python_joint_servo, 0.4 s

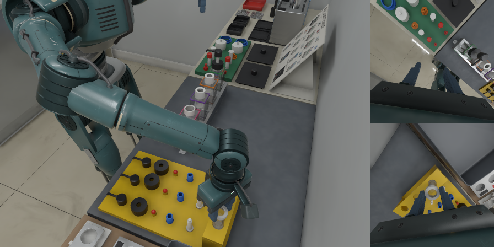R joints 95 40 -121 60 -71 69 -134, 575 -353 161, -1 0 -100, -51 -86 0, 35. L joints 108 109 -90 135 -82 106 -126, 239 419 316, 1 1 -100, 47 -89 0, 56. Torso joints 467. Base. Camera 629 -689 740, -28 68 -68, 92 39 0
right.servo_j([1.658, 0.690, -2.111, 1.048, -1.246, 1.197, -2.331])
right.gripper.move(0.035)
left.servo_j([1.891, 1.903, -1.570, 2.349, -1.439, 1.855, -2.194])
left.gripper.move(0.056)
torso.move(0.467)
base.move(0.000, 0.000, 0.000)

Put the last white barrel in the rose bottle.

right.servo_j([1.795, 0.717, -2.113, 1.100, -1.226, 1.311, -2.316])
right.gripper.move(0.029)
left.servo_j([1.890, 1.905, -1.572, 2.350, -1.441, 1.853, -2.196])
